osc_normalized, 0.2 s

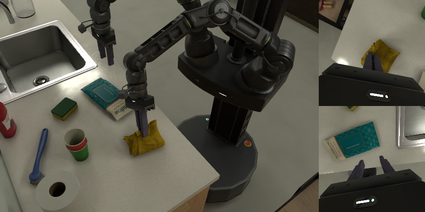R 424 -396 139, 2 -1 -100, -17 -98 1, 52. L 585 -36 79, 31 39 -86, -1 -91 -42, 5. Camera 1019 411 917, -51 -43 -74, -65 76 0

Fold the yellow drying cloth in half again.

[0.001, -0.003, -0.001, 0.000, 0.000, 0.000, 0.05, -0.017, -0.098, -0.095, 0.068, -0.112, 0.035, 1.00]
